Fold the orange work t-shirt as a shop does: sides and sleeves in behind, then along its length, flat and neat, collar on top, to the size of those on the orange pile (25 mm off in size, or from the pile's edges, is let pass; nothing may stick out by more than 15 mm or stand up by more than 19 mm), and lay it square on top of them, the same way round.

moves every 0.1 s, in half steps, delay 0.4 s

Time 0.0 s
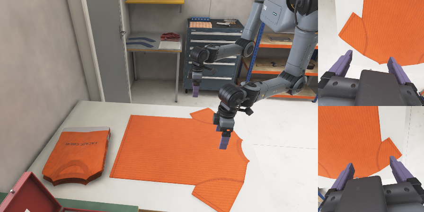C535 R550648501500600500511500599094e625602550 L564649408500600500511500599094e643604450

hold
B501499502
B504497507
B507495514
B511492521
B515489527
B518486534
B521484540
B525482546
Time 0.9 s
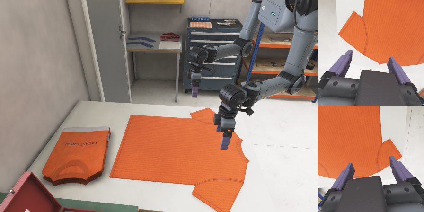C535 R547648499500600500507500600094e620602552 L565649407500600500507500600094e643604452

B528480551
B531478556
B533477561
B536475566
B538474570
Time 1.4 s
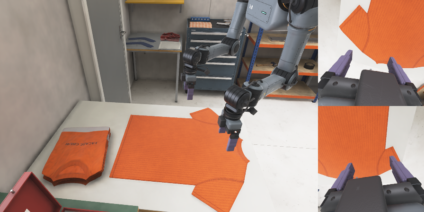C535 R537648493500600500491500600094e601602557 L569649405500600500491500600094e639604462

B540473573
B542472576
B543471579
B544470580
B545470581
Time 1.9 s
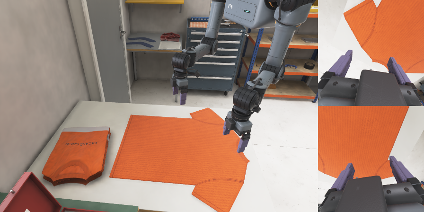C535 R523648480500600500465500594094e568602558 L577650403500600500465500594094e629604476

B545469582
B545469582
B545470582
B545471581
B544471579
